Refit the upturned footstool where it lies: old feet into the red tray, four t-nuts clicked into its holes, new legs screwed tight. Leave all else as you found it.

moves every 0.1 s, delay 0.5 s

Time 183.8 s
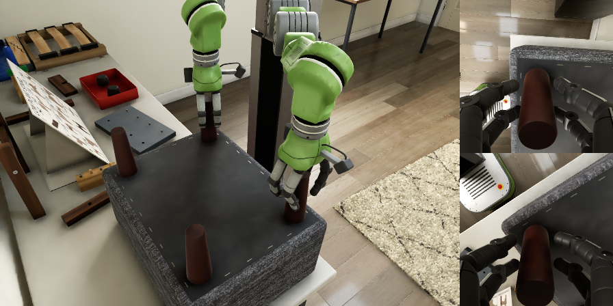C539 R486619434501600500510500400047t518468647i518531646m482532647r482469647e484576509 L533619368500600501420500439040t521528646i518472646m482473646r482527646e537569444

R500490503 L500490502
hold
hold
hold
hold
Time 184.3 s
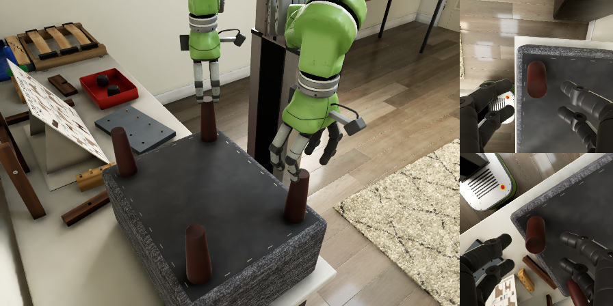C539 R486601434501600500510500400059t518462647i518537646m482537647r482463646e484565507 L533601368500600501420500439059t518537647i518463646m482463646r482537646e537558442

hold
B495500500
B483500500
B468500500
B454500500
B445500500
B441500500
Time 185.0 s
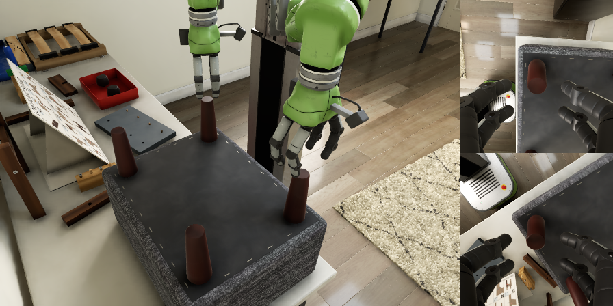C539 R486600434501600500510500400059t518462647i518537646m482537647r482463646e485565507 L533600368500600501420500439059t518538647i518463646m482463646r482537646e537557443

B445500500
B454500500
L493502497 B468500500
B485500500
hold
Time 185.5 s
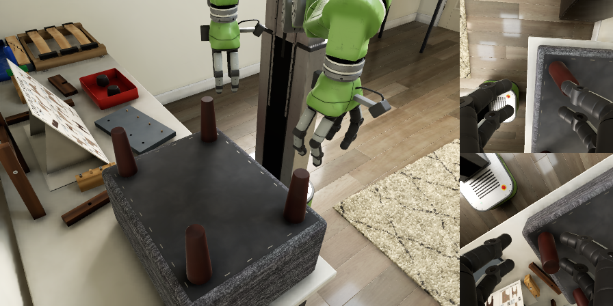C539 R503600446500600500510500400059t518462647i518537646m482537647r482463646e505565521 L550600380499600501420500439059t518538647i518463646m482463646r482537646e557557456

hold
hold
hold
hold
hold
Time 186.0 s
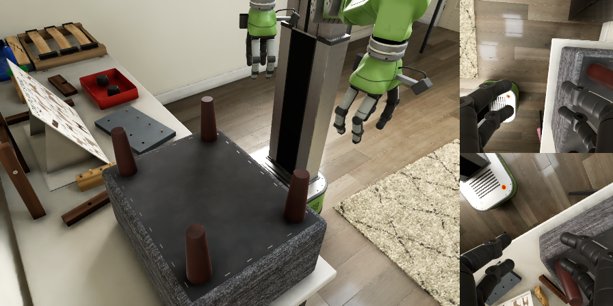C539 R519599457500600500510500400059t518462647i518537646m482537647r482463646e516565529 L566599391499600501420500439059t518538647i518462646m482463646r482537646e568557464

hold
hold
hold
hold
hold
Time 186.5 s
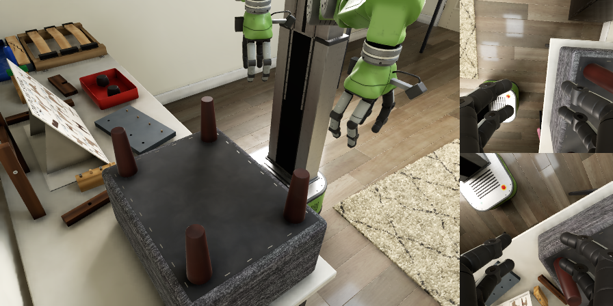C539 R517600456501600500510500400059t518462647i518537646m482537647r482463646e516565529 L564600389499600501420500439059t518538647i518462646m482463646r482537646e568557464

hold
hold
hold
hold
hold
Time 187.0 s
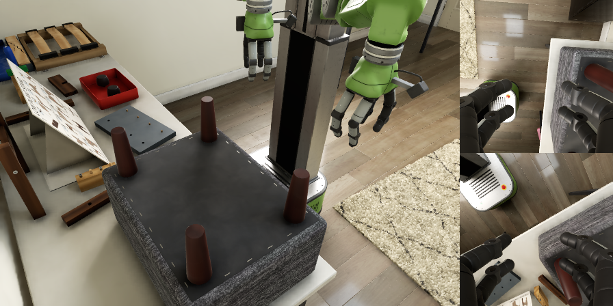C539 R517600456501600500509500400059t518462647i518537646m482537647r482463646e516565529 L564600389500600501420500439059t518538647i518462646m482463646r482537646e568557464

hold
hold
hold
hold
hold
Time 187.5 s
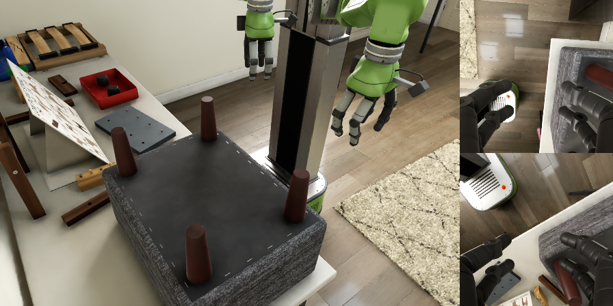C539 R517600456500600500510500400059t518462647i518537646m482537647r482463646e516565529 L564600390500600501420500439059t518538647i518462646m482463646r482537646e568557464

hold
hold
hold
hold
hold
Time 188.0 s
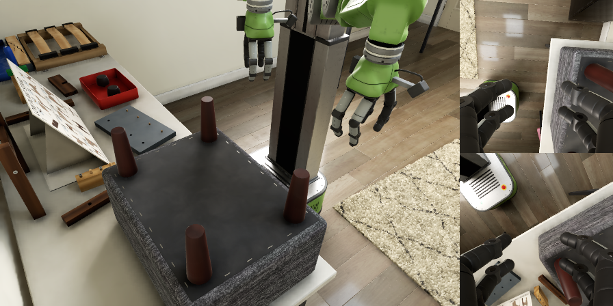C539 R517600456500600500510500400059t518462647i518537646m482537647r482463646e516565529 L564600390500600501420500439059t518538647i518462646m482463646r482537646e568557464

hold
hold
hold
hold
hold
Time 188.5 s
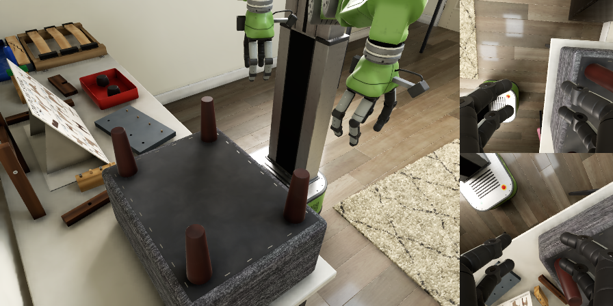C539 R517600456500600500510500400059t518462647i518537646m482537647r482463646e516565529 L564600390500600501420500439059t518538647i518462646m482463646r482537646e568557464

done
